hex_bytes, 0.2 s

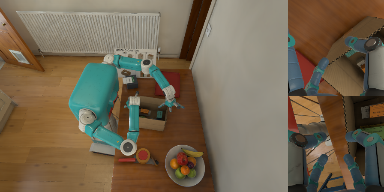R -92 1128 669, -18 90 41, 34 44 -83, 44, tips 0 -29 124, 29 0 123, 0 28 123, -29 0 124. L 226 1132 648, 22 97 -4, -15 -1 -99, 42, tips 0 28 123, 92 0 112, 0 -27 123, -95 0 110. Base. Camera 2129, 1 83 56, 100 -1 0

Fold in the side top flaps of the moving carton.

79A6DD8996D17D66B1A7780080080080080080080080080080080080082681081980481182FAAB800800800800800800800800800800800800800800800
